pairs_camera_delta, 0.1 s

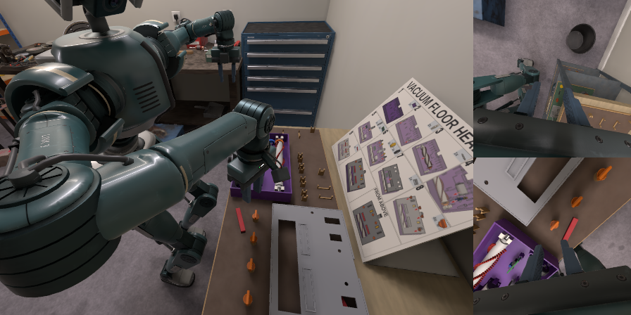R 38 86 519, 4 75 66, -68 50 -53, 30. L -37 -333 894, 4 74 67, 99 7 -13, 40. Base. Camera 507, -4 -75 -66

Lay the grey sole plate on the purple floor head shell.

R: position x=+13 y=+26 z=-32 rotation rx=+0.7 ry=+13.1 rz=+11.6 | L: position x=+0 y=+0 z=+0 | base forward=+0 left=+0 turn_left=+0.0
